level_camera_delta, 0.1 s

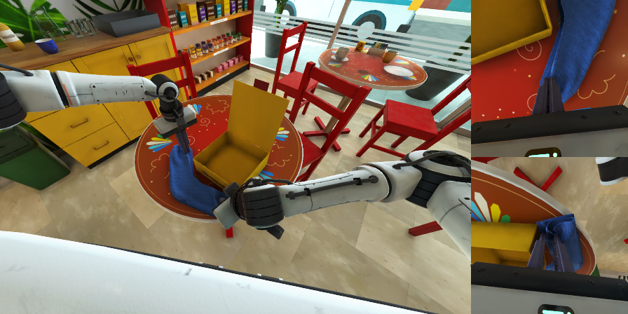R -29 478 208, -28 86 42, -75 7 -65, 17. L -200 482 421, -1 100 0, -75 -1 -66, 2. Base. Head 9 52. Camera 1254, 0 78 62, 100 0 0

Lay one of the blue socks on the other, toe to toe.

R498499498 L500500500500500500530 E499500
